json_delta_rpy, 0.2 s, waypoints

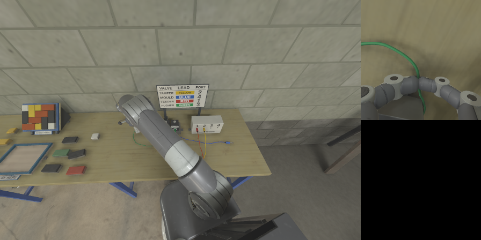R 714 253 25, 8 -6 -100, 100 5 7, 0, tips 0 -14 158, 30 115 165, 0 4 161, -30 114 165. Base. Camera 13 130 834, 62 -23 -75, -34 -94 0

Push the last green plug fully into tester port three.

{"arm": {"position": {"x": 0.1, "y": 0.1, "z": -0.1}, "thumb": {"thumb_x": 0.0, "thumb_y": 16.3, "thumb_z": -11.0}, "index": {"index_x": 0.0, "index_y": -7.0, "index_z": 5.0}, "middle": {"middle_x": 0.0, "middle_y": -26.5, "middle_z": -21.3}, "ring": {"ring_x": 0.0, "ring_y": -8.0, "ring_z": 5.0}}}
